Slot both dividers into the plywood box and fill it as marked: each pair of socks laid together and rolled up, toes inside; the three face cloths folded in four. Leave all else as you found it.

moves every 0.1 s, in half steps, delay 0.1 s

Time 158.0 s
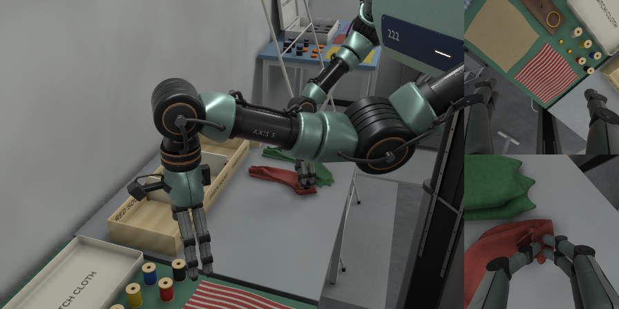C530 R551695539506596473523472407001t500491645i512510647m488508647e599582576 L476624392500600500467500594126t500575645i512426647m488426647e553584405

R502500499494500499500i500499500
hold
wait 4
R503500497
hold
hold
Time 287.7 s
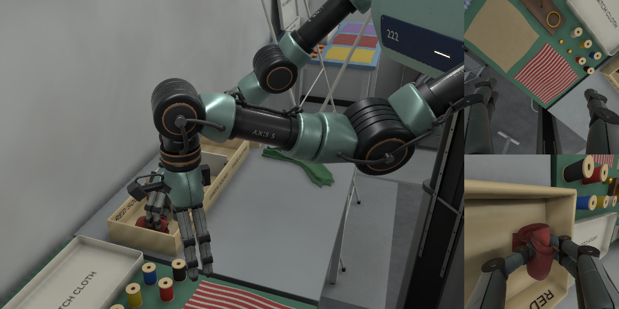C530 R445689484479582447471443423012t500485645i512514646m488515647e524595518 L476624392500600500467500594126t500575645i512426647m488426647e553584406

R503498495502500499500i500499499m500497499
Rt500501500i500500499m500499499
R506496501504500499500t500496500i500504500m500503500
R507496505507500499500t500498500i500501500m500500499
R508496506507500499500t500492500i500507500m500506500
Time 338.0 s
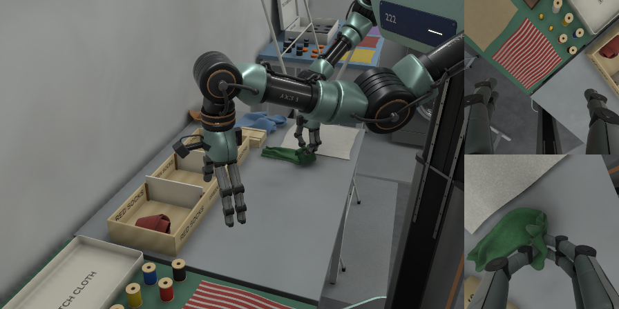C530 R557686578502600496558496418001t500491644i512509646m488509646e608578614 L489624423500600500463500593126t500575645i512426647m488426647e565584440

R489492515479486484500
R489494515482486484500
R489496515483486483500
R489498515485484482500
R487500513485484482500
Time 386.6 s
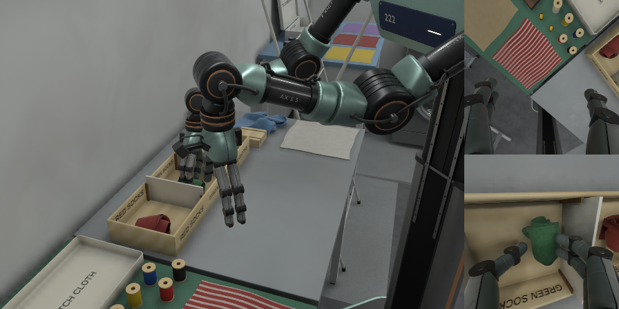C530 R465684534491597476465475410042t500470646i512529647m488529647e546604561 L489624423500600500463500593126t500575645i512426647m488426647e565584440

R503482497
R503486497503500500500
hold
hold
hold
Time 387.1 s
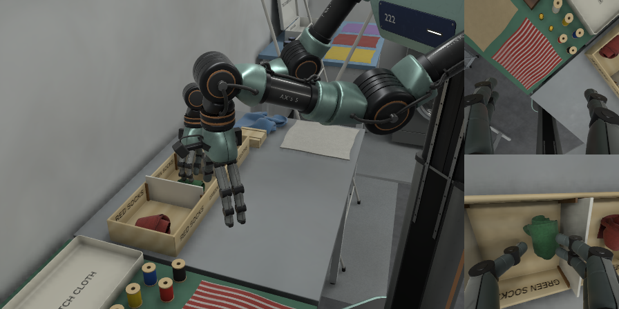C530 R465681534492597479465478409042t500470646i512529647m488529647e546605561 L489624423500600500463500593126t500575645i512426647m488426647e565584440

R507478502503504497500t500499500i500501500m500501500
R514458504506508495500t500498500i500503500m500502500
R522438508511512494500
R530426511512516493500t500497500i500503500m500503500
R533432514512518493500
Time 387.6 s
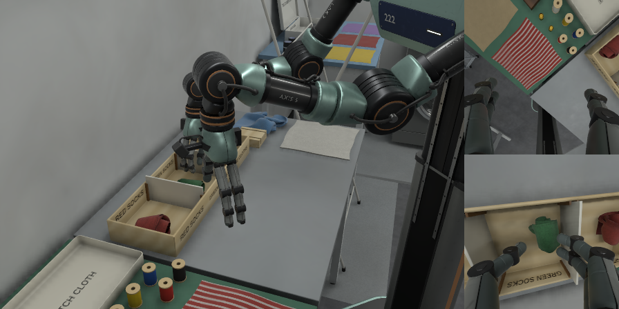C530 R469669535494599486456485411047t500468646i512531647m488531647e550606564 L489624423500600500463500593126t500575645i512426647m488426647e565584440

R538450518512520493500t500497500i500503500m500504500
R541474521508520494500
R543492524503520495500t500497500i500504500m500504500
R550500529502520496500t500497500
R558502535503522497500t500496500i500504500m500503500
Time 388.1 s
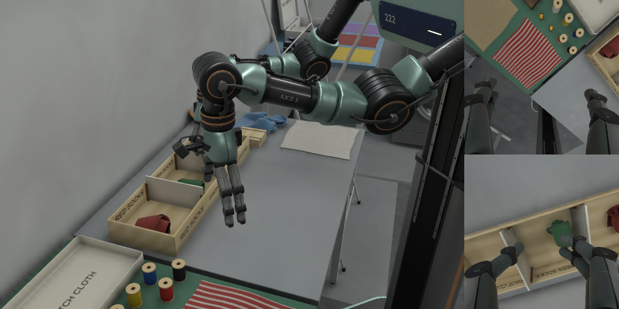C530 R480663542497600493440493421055t500464646i512535647m488536647e557607572 L489624423500600500463500593126t500575645i512426647m488426647e565584440

R566504539503524497500
R569506542503524497500t500496500i500504500m500504500
R572508547502526496500
R575508550500526497500t500496500i500504500m500504500
R580508553502526499500m500503500
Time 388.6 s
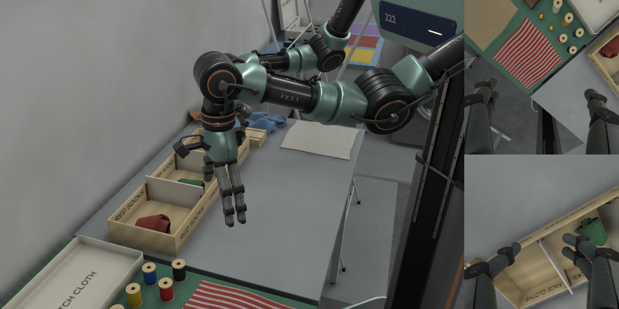C530 R499665554498600496422496437064t500459646i512540647m488540647e572603591 L489624423500600500463500593126t500575645i512426647m488426647e565584440

R580510553502526499500t500496500i500504500m500504500
R582510552500528497500
R581510550500528497500t500496500i500504500m500504500
R580512553502528499500
R578514550503528497500t500496500i500504500m500504500
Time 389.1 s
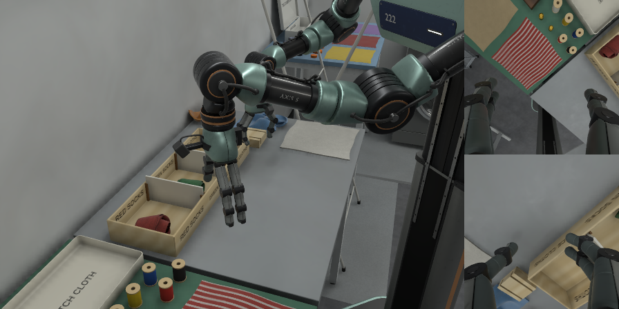C530 R518668568499600498410498457073t500454646i512544647m488544647e582590609 L489624423500600500463500593126t500575645i512426647m488426647e565584440

R572514547503528497500
R571514545503528497500t500496500i500504500m500504500
R570516543503528497500m500504500
R570520543504530499500t500497500i500504500m500504500
R573524544507532499500t500496500i500504500m500504500
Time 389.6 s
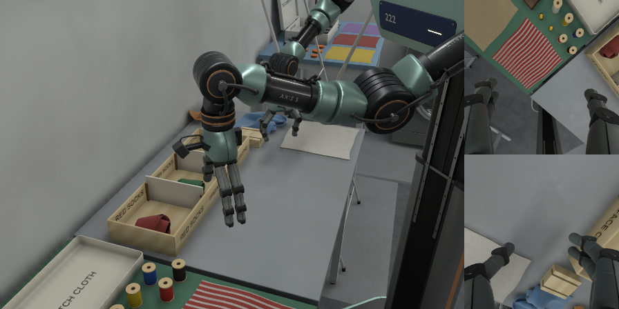C530 R539674582501600501401501485084t500449646i512550647m488550647e585567624 L489624423500600500463500593126t500575645i512426647m488426647e565584440

R573528544507532499500
R570532541507532499500t500495500i500504500m500505500
R567534540507532499500t500497500m500503500
R566536539507530499500t500496500i500505500m500504500
R558536535507526499500i500503500
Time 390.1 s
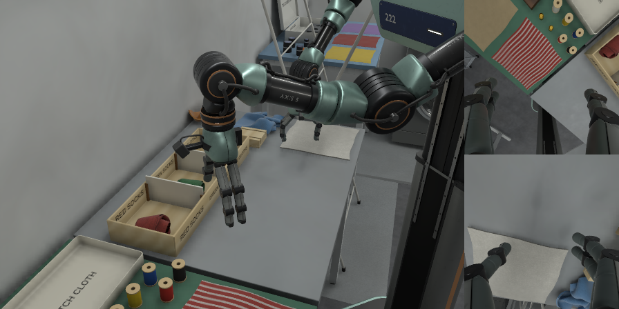C530 R557683593503600507401502515094t500444646i512555647m488555647e597566624 L490624423500600500463500593126t500575645i512426647m488426647e565584440

R548534530506522501500t500497500i500503500m500503500
R542532525503518500500
R533530522498514501500
R525528518495512504500
R522528518491510505500
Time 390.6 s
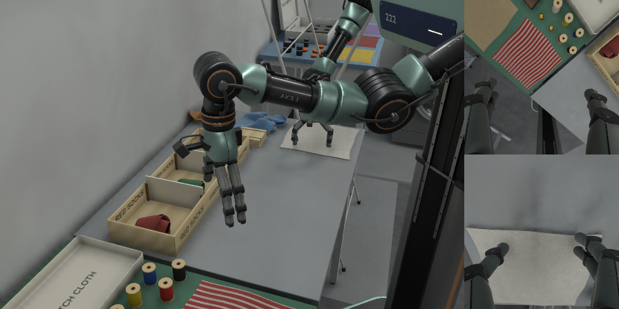C530 R567692600503600508405501531100t500441646i512558647m488557647e606570620 L489624423500600500463500593126t500575645i512426647m488426647e565584440

R520528515489508506500
R515522511491506505500
R511514507493504504500
R507506502496502501500
hold
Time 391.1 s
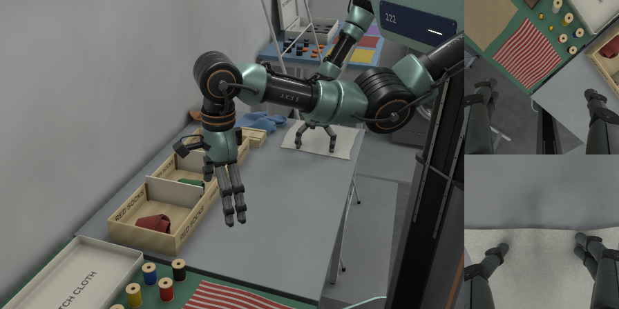C530 R570697603500600500407500536100t500441646i512558647m488558647e609571619 L490624423500600500463500593126t500575645i512426647m488426647e565584440

R503500500
Rm500499500
hold
R502500499 L504500499500502500500
R501500494 L506502501500504500500t500499500i500501500m500501500
R497500490 L508504501500506500500t500495501i500504501m500504501
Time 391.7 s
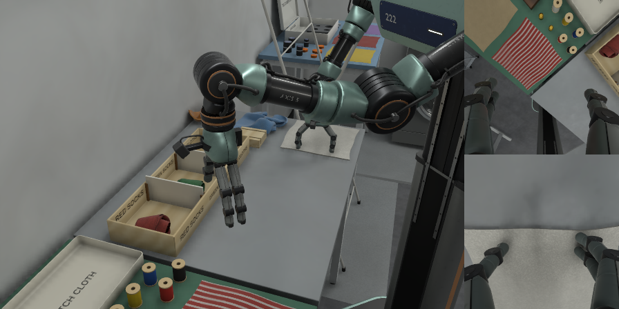C530 R570697603500600500407500536101t500441646i512558647m488558647e609571619 L490625423500600500465500594126t500575645i512426647m488426647e565584440

R496500485m500499500 L508506501500508500500t500497500i500503500m500503500
R495500481 L508508501500510500500t500494502i500505502m500505502
R495500481 L508508501500508500500t500500499i500500499m500500499
R495500488t500500499i500499500 Lt500495501i500504501m500504501
L504498499500502500500t500490503i500508502m500508502
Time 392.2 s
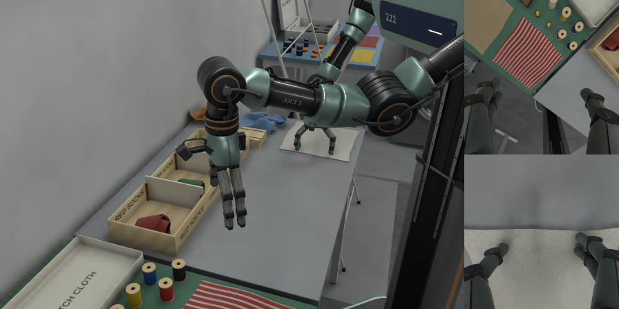C530 R569697599500600500407500536101t500441646i512558647m488558647e609573617 L491627424501600500471500596122t500570646i512431647m488431647e566586441

Lt500502499i500498499m500498499
L503498500
Li500495498m500495498
Rt500501501 Lt500503499
L503498497
hold
L504496499
